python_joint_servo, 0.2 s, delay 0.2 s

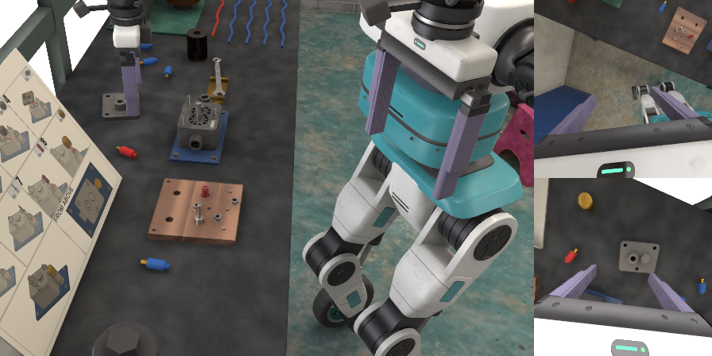R joints 100 49 -106 77 -81 83 -135, 543 -345 59, 0 0 -100, -32 -95 0, 121. L joints -24 125 53 103 127 -103 41, 370 310 305, 0 0 -100, 0 -100 0, 128. Torso joints 341. Base. Camera 802 740 727, -37 -68 -63, -90 44 6
right.servo_j([1.753, 0.851, -1.857, 1.339, -1.418, 1.450, -2.357])
right.gripper.move(0.121)
left.servo_j([-0.426, 2.180, 0.932, 1.800, 2.218, -1.797, 0.709])
left.gripper.move(0.128)
torso.move(0.341)
base.move(0.000, 0.000, 0.000)

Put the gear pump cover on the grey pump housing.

right.servo_j([1.750, 0.848, -1.854, 1.311, -1.416, 1.456, -2.388])
left.servo_j([-0.426, 2.181, 0.932, 1.800, 2.218, -1.797, 0.709])
